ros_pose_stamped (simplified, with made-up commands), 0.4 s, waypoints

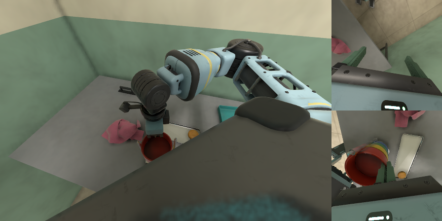R 331 -98 196, -1 1 -100, 92 -40 -1, 3. L 331 436 345, 0 0 -100, 0 100 0, 110. Base. Head -29 52. Camera 145 -36 573, 54 -30 -78, -48 -88 0
right_pose: {position: {x: 0.3307, y: -0.0984, z: 0.1956}, orientation: {x: -0.836, y: -0.548, z: 0.001, w: 0.004}}
right_gripper: {position: 0.0034}
left_pose: {position: {x: 0.3311, y: 0.4360, z: 0.3446}, orientation: {x: 0.000, y: 1.000, z: 0.000, w: 0.001}}
left_gripper: {position: 0.1100}
base: {forward: 0.0000, left: 0.0000, turn_left: 0.000}
head: {pan: -0.500, tilt: 0.901}

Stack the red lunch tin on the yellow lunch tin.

right_pose: {position: {x: 0.3301, y: -0.0981, z: 0.1880}, orientation: {x: -0.836, y: -0.548, z: 0.002, w: 0.005}}
right_gripper: {position: 0.0000}
left_pose: {position: {x: 0.3311, y: 0.4361, z: 0.3444}, orientation: {x: 0.000, y: 1.000, z: 0.000, w: 0.000}}
base: {forward: -0.0001, left: -0.0001, turn_left: 0.000}
head: {pan: -0.499, tilt: 0.901}
